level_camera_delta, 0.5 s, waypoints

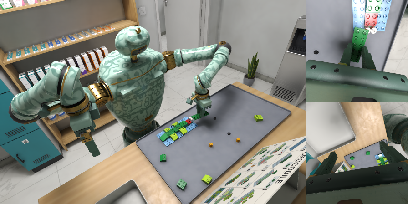R -238 390 341, -1 100 0, -36 0 93, 110. L 179 663 688, 0 100 1, -36 0 93, 25. Base. Camera 1542, -8 62 78, 99 13 0

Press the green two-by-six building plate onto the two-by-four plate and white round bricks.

R500500500 L419510488500475500476 B500500500
